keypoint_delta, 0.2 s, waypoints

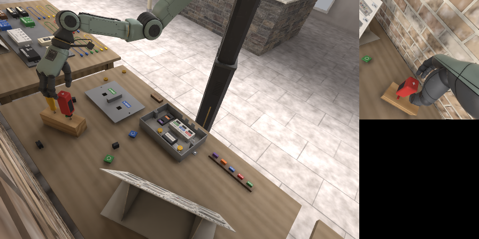R -389 589 670, -4 100 1, -33 0 -94, 63, tips 20 15 149, 31 97 150, 8 98 150, -13 49 79. Base. Camera 835, 12 71 70, 99 -17 0

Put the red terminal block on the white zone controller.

R498484499505499505502500497t500500500i500500500m500500500r500500499 B501500500
